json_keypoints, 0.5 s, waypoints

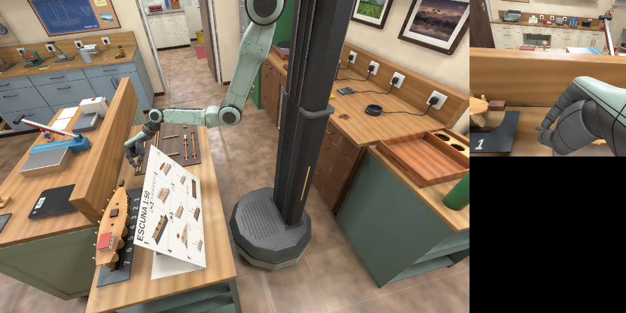R 685 -107 99, 19 46 -87, 93 -38 0, 0, tips 19 46 148, 22 68 150, 8 54 77, -14 51 68. Base. Camera 373 736 796, -15 -72 -68, -96 27 -7
{"arm": {"points": [662.5, -162.4, 203.0, 675.6, -102.9, 99.1, 694.1, -110.5, 99.1], "thumb": [19.3, 46.5, 148.2], "index": [21.6, 68.3, 149.9], "middle": [8.2, 53.7, 77.0], "ring": [-13.6, 51.0, 68.4]}, "base": [0.0, 0.0, 0.000]}

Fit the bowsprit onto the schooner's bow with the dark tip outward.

{"arm": {"points": [668.1, -159.7, 206.2, 676.4, -104.3, 99.6, 695.4, -110.6, 99.7], "thumb": [20.3, 50.9, 147.3], "index": [21.7, 64.0, 149.0], "middle": [8.2, 53.7, 79.0], "ring": [-13.6, 51.0, 70.4]}}
